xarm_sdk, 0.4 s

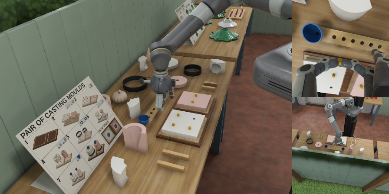R 561 218 890, 1 0 -100, 66 -75 0, 7, tips 0 -18 157, 30 100 174, 0 13 159, -30 100 174. Base. Camera -278 832 1619, 71 -45 -54, -57 -82 -7
arm.set_servo_cartesian([560.5, 218.0, 889.6, 179.8, -0.3, 41.2])
arm.set_gripper_position(38)
arm.move_thumb(0.0, -17.5, 157.4)
arm.move_index(30.3, 100.3, 174.0)
arm.move_middle(0.0, 12.7, 159.4)
arm.move_ring(-30.3, 99.5, 174.2)
base.move(0.0, 0.0, 0.0)

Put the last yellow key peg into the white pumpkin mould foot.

arm.set_servo_cartesian([493.3, 179.6, 907.3, 180.3, 0.3, 8.6])
arm.set_gripper_position(0)
arm.move_thumb(0.0, -13.0, 155.3)
arm.move_index(30.3, 94.0, 175.9)
arm.move_middle(0.0, 5.6, 156.2)
arm.move_ring(-30.3, 94.7, 176.1)
base.move(-0.1, 0.0, 0.0)
